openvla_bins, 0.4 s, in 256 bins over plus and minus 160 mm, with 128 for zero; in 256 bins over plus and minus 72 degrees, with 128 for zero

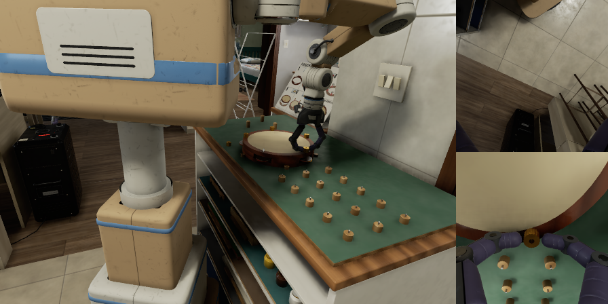R 257 -3 913, -3 92 40, 94 -11 32, 22, tips 0 -20 130, 0 19 131. L -476 -110 937, -3 92 40, -62 30 -73, 126, tips 0 101 126, 0 -101 129. Base. Camera 1290, 3 -92 -40

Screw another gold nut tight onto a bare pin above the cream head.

128 128 128 127 144 135 1 128 131 127 128 123 126 128 128 128 128 128 128 255 128 128 128 128 128 128 128 128 128
